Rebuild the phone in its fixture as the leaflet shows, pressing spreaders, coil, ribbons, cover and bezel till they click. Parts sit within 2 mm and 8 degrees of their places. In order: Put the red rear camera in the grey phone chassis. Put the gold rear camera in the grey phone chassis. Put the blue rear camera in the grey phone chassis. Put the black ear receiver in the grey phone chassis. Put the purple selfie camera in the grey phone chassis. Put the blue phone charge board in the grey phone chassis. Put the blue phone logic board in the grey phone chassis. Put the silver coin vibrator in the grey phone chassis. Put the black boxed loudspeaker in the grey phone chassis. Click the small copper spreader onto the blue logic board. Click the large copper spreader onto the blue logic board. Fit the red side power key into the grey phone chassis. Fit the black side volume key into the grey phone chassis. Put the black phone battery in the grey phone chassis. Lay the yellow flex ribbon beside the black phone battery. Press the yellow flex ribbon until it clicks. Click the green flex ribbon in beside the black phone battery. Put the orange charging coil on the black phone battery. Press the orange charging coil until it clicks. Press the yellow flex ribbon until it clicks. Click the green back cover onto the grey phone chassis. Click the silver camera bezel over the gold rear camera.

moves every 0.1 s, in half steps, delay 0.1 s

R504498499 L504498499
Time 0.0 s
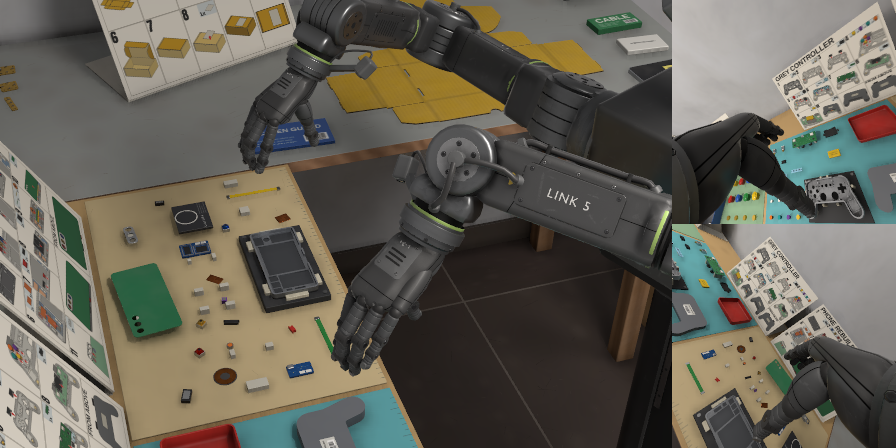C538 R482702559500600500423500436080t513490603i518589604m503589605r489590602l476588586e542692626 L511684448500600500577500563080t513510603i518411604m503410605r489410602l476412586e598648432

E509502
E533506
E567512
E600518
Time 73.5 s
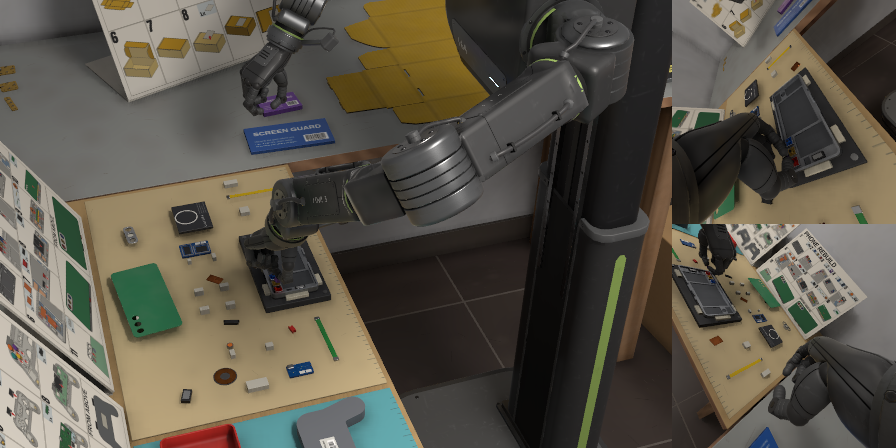C538 R470736642500600500422500437007t515525591i515554591m506536562r492534555l482533550e516665721 L478759556498598480548483414000t515470591i516454591m506464559r491466552l482466547e527669498

L520512502495530496500e502518501
L512516502
L506516500
L504514499
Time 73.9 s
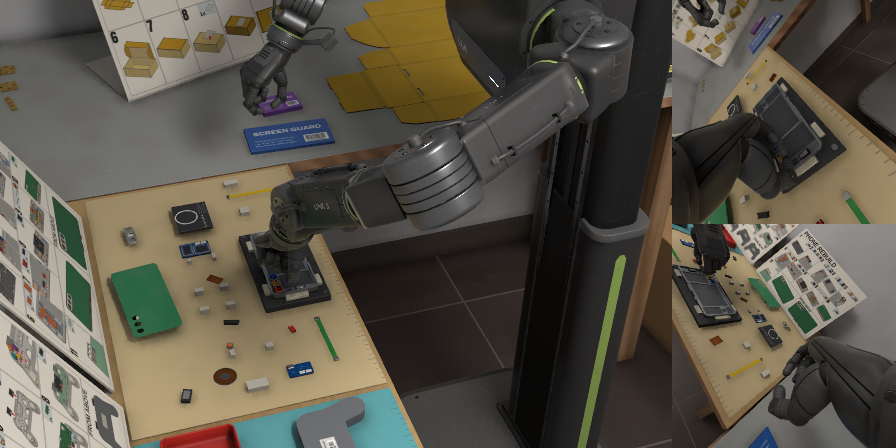C538 R470736642500600500422500437007t515525591i515554591m506536562r492534555l482533550e516665721 L481761557497597477533480408000t515470591i516454591m506464559r491466552l482466547e528671498

L503508499
hold
hold
hold
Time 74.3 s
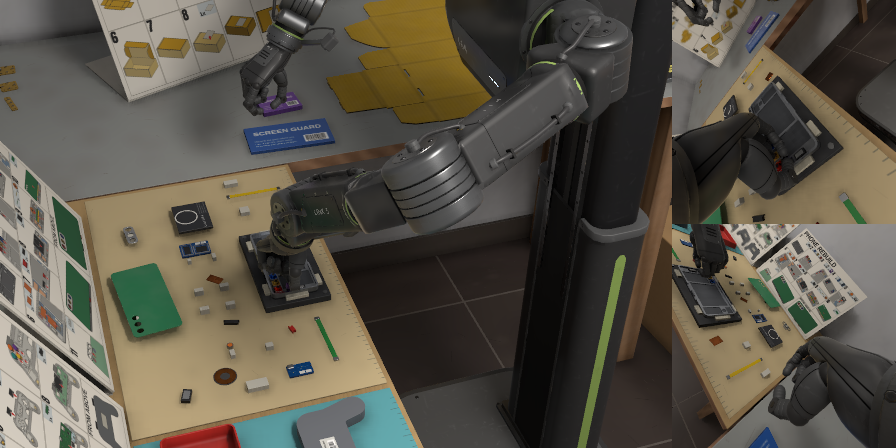C538 R470736642500600500422500437007t515525591i515554591m506536562r492534555l482533550e516665721 L481762557497597477533480408000t515470591i516454591m506464559r491466552l482466547e528672498

L504504499
L504508499
L504508499
Lt500497498i500501500
L506502502
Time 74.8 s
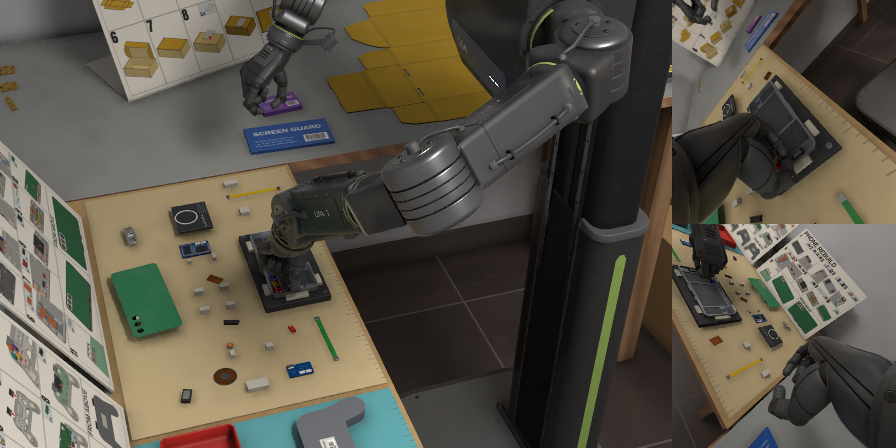C538 R470736642500600500422500437007t515525591i515554591m506536562r492534555l482533550e516665721 L481764557497597477533480408000t515470591i516454591m506464559r491466552l482466547e528673499

L505500504
L505500504
Lt500498499
Lt500499500i500501500
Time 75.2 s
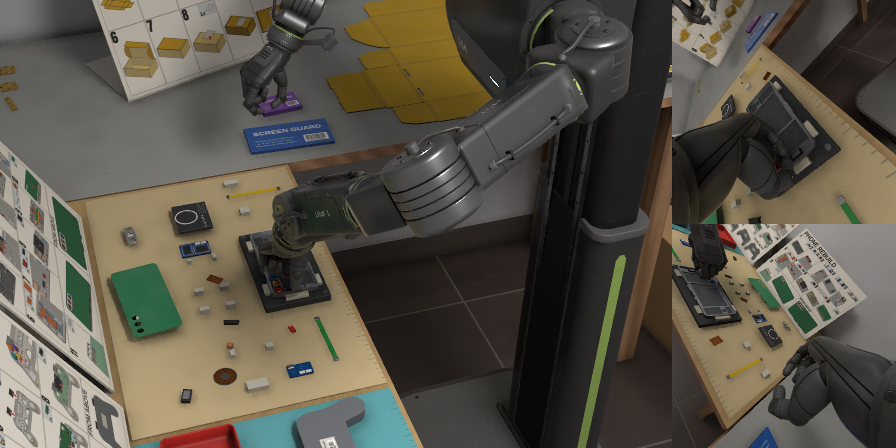C538 R470736642500600500422500437007t515525591i515554591m506536562r492534555l482533550e516665721 L482764557497597477533480408000t515470591i516454592m506464559r491466552l482466547e528673499

Lt500501500i500499500
Lt500502500i500498500
hold
hold
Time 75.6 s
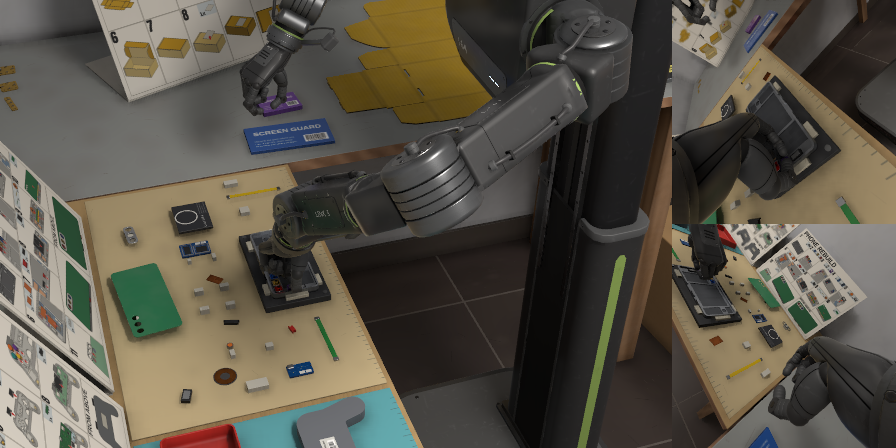C538 R470736642500600500422500437007t515525591i515554591m506536562r492534555l482533550e516665721 L482764557497597477533480408001t515471591i516453592m506464559r491466552l482466547e528673499

L503496499
L503488499503500499500
L503478499506500500500i499498500m500500501r500500501l500500501
L499472496518500497500t500499500m500500502r500500502
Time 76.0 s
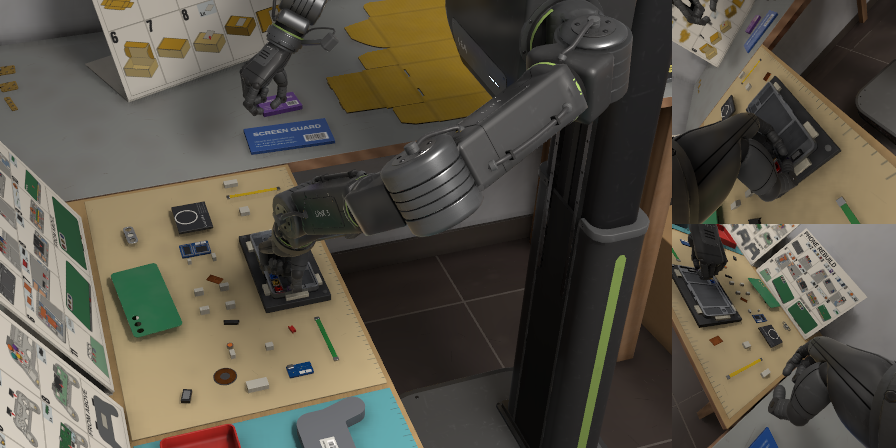C538 R470736642500600500422500437007t515525591i515554591m506536562r492534555l482533550e516665721 L482763557497598478533480408001t515472591i516452592m506464559r491466552l482466547e528672498

L494468492528500496500m500500503l501501502
L491470489533500496500r500500502l501501502
L489472488532500498500
L494480492523500499500r500500501l500500501
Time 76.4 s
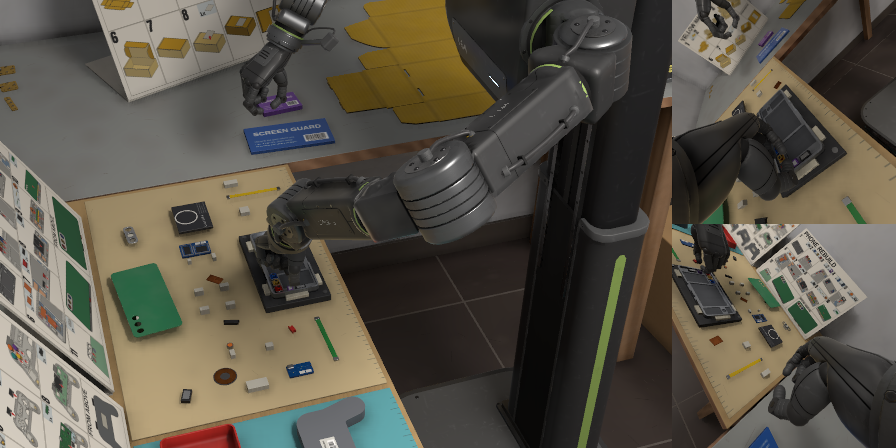C538 R470736642500600500422500437007t515525591i515554591m506536562r492534555l482533550e516665721 L480758557499600492533493406002t515471591i515450592m506464562r491466554l482467549e533675494

Lr500500501
L500496500504500499500
hold
Lm500500501
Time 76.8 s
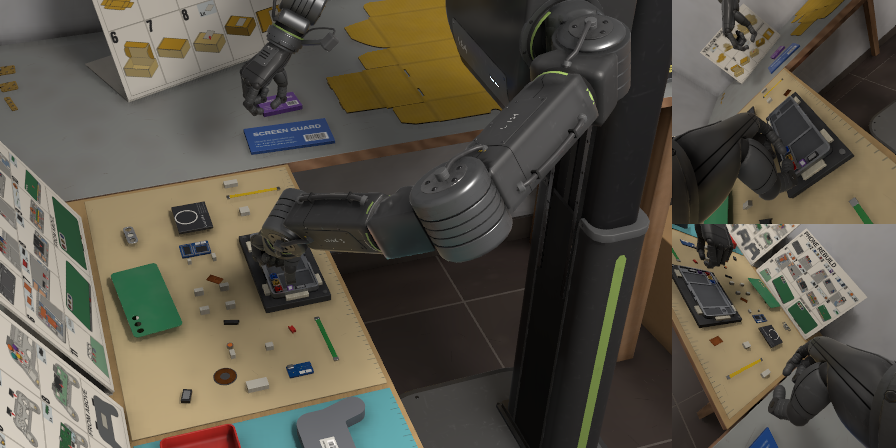C538 R470736642500600500422500437007t515525591i515554591m506536562r492534555l482533550e516665721 L480756556499600500533500406002t515471591i515450592m506464562r492466555l482467550e535677493

L503498499
L505502497506498502500
L509512499513494504500
L513522500520490508500
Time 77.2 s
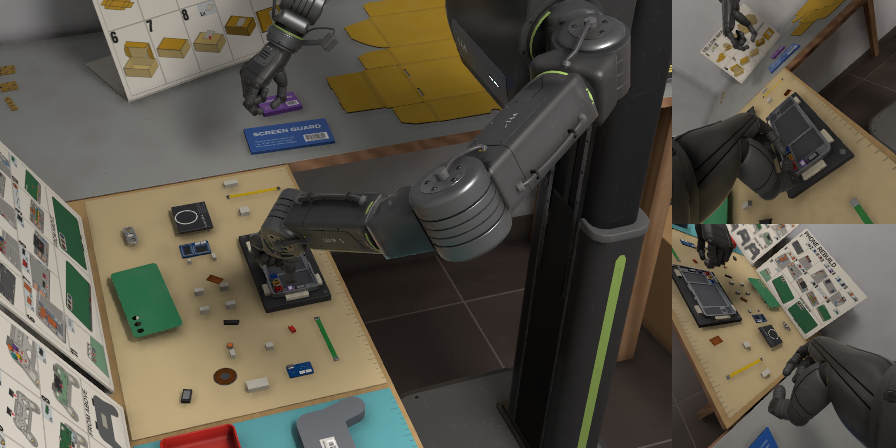C538 R470736642500600500422500437007t515525591i515554591m506536562r492534555l482533550e516665721 L480757556499600501533501406001t515471591i515450592m506464562r492466555l482467550e537678492

L513526500524488510500
L511524499520488508500
L509518499
L506514500
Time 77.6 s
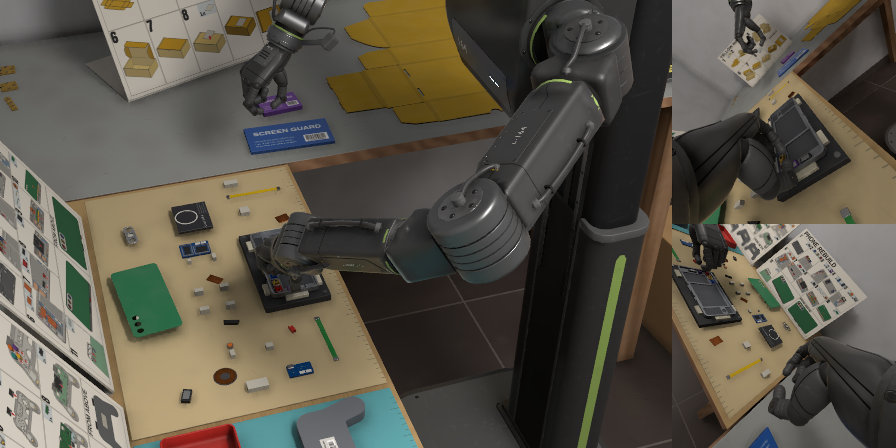C538 R470736642500600500422500437007t515525591i515554591m506536562r492534555l482533550e516665721 L481761557494599513539514409001t515471591i515450592m506464562r492466555l482467550e542685490

L504510501
hold
hold
hold
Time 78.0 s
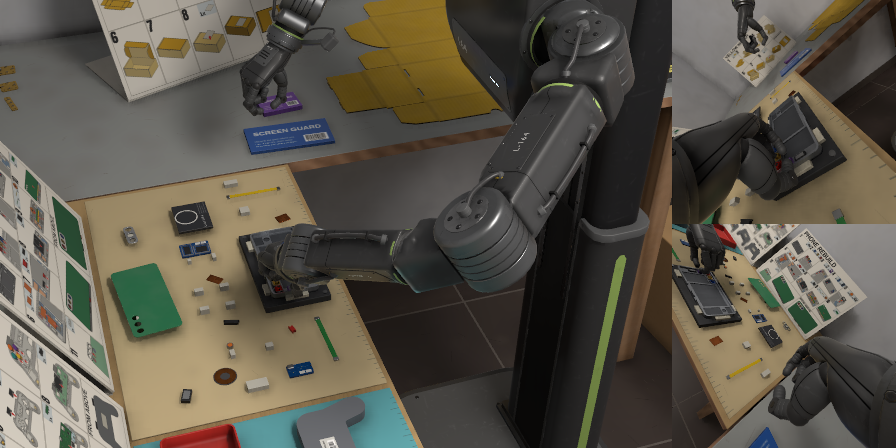C538 R470736642500600500422500437007t515525591i515554591m506536562r492534555l482533550e516665721 L481763557494599514540515409001t515471591i515450592m506464562r492466555l482467550e543686490

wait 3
L502500501
hold
hold
L503502499
L503504499
L503504499
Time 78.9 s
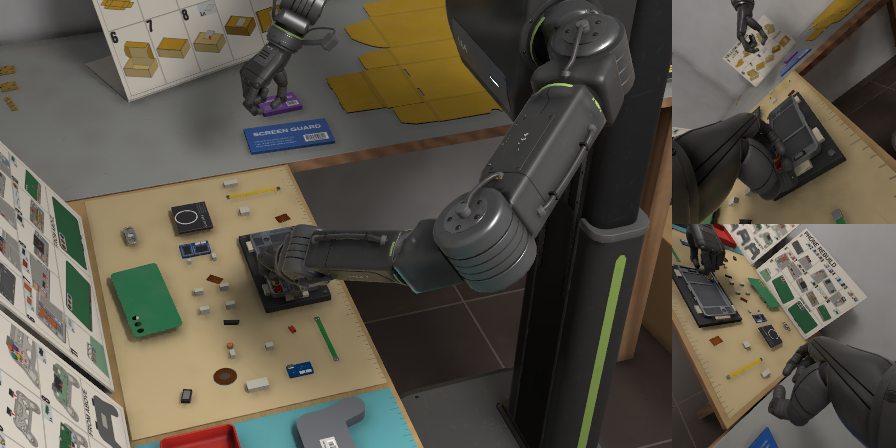C538 R470736642500600500422500437007t515525591i515554591m506536562r492534555l482533550e516665721 L481763557494599514539515409001t515471591i515450592m506464562r492466555l482467550e543686490

L503504499
hold
hold
hold
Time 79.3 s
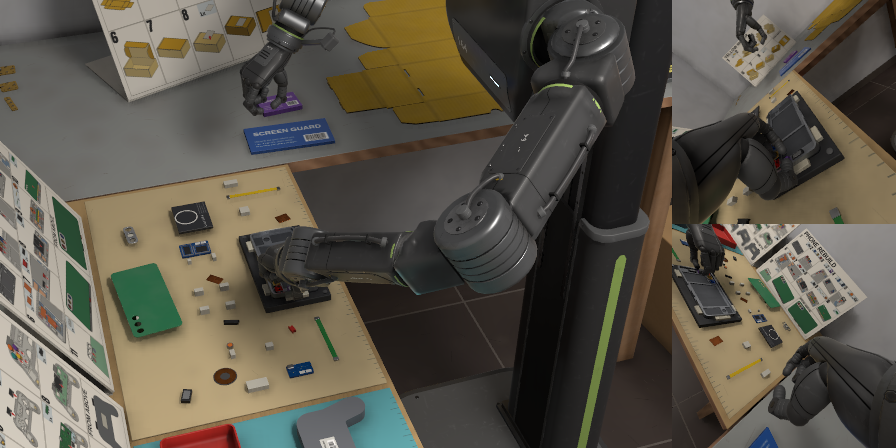C538 R470736642500600500422500437007t515525591i515554591m506536562r492534555l482533550e516665721 L482763557494599514540515409001t515471590i515450592m506464562r492466555l482467550e543687490

Lt500496500i501505500
hold
Li501505499
Lt500497500i500504499
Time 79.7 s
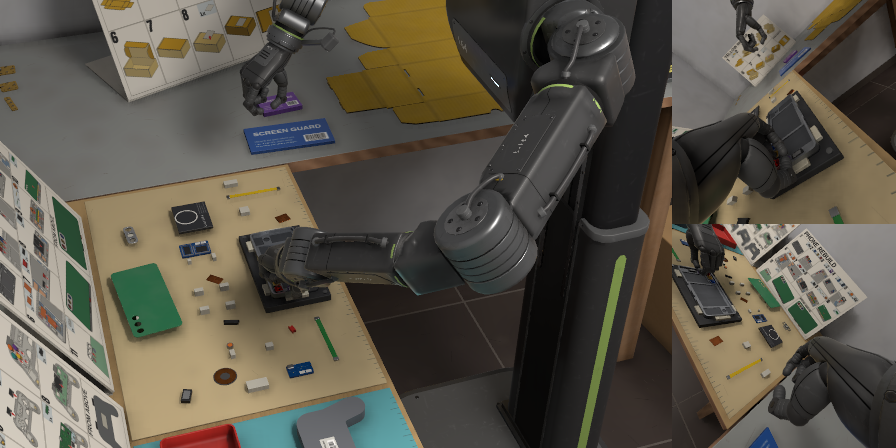C538 R470736642500600500422500437007t515525591i515554591m506536562r492534555l482533550e516665721 L482764557494599514540515409000t515467590i516455592m506464562r492466555l482467550e543687490

L503500499
L503500497t500497500i499500500
L504500495t500501500i500501499
Lt500500499i500503498m500500498r500500499l500500499
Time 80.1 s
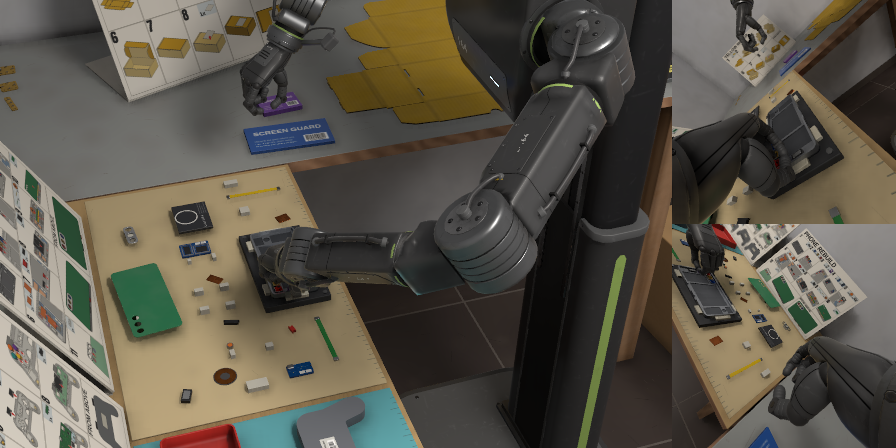C538 R470736642500600500422500437007t515525591i515554591m506536562r492534555l482533550e516665721 L482764557494599514540515409000t514466590i516454592m506464563r492466555l482467550e543687490

Li500503499m500500499
Lt500502500i500500499
Lt500504501i500497500m500500501r500500501l501500501
Lt500504501i499496500
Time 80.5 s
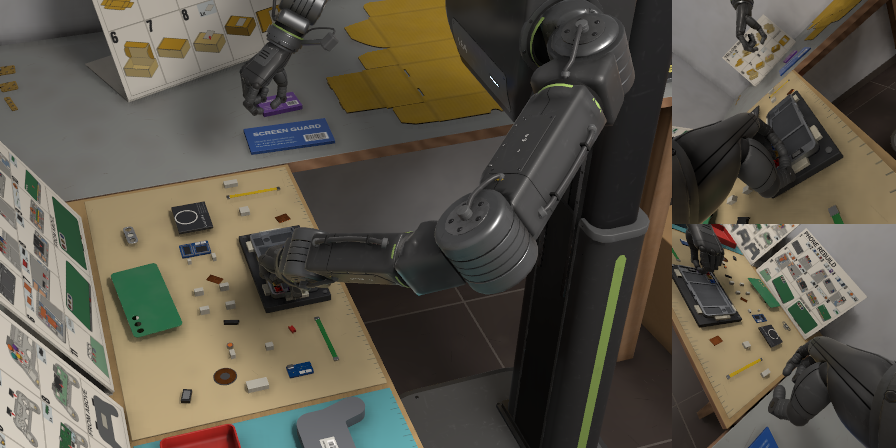C538 R470736642500600500422500437007t515525591i515554591m506536562r492534555l482533550e516665721 L482764556494599514540515409000t514467590i516454591m506464562r492466555l482467549e543687490

Lt500504501
Li500498500
L502494501t500503501
L504486501e497486497
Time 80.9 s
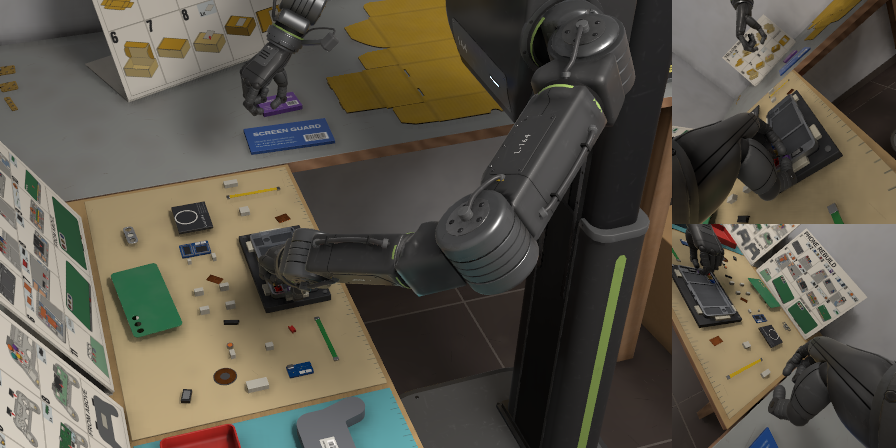C538 R470736642500600500422500437007t515525591i515554591m506536562r492534555l482533550e516665721 L482764556494599514540515409001t514471590i515450592m506464562r492466556l482467550e543687490

L500476500494500498500e486470498
L496468499485500493500t500499500e470450503
L492464500480502492500e457442512
L490466497478500491500e455440515
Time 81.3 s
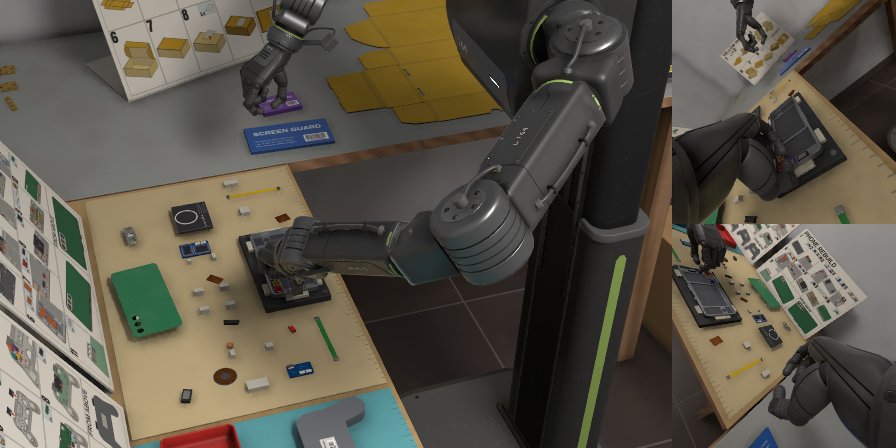C538 R470736642500600500422500437007t515525591i515554591m506536562r492534555l482533550e516665721 L481759556496600508540509409001t514471591i515450592m506464562r492466556l482467550e540680490

L492474498482500492500
hold
hold
hold
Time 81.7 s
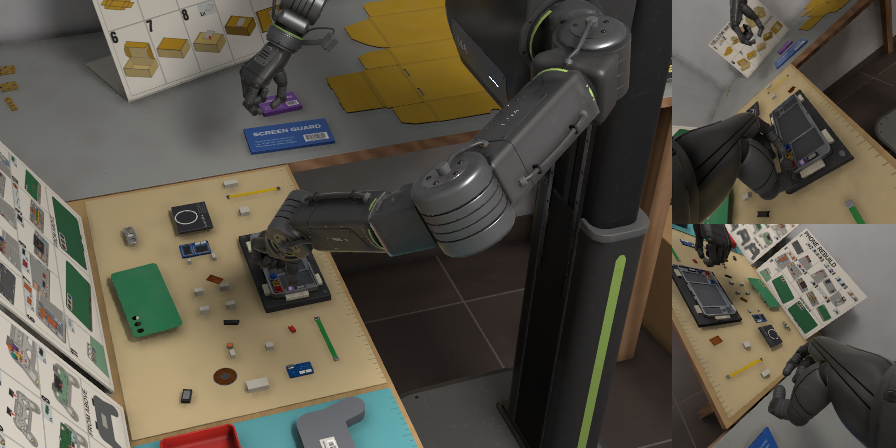C538 R470736642500600500422500437007t515525591i515554591m506536562r492534555l482533550e516665721 L480756555500600500540500408001t514471591i515450592m506464562r492466556l482467550e536674492

hold
hold
L501500498501486503500
L501502498503474503500
L503504499506462502500
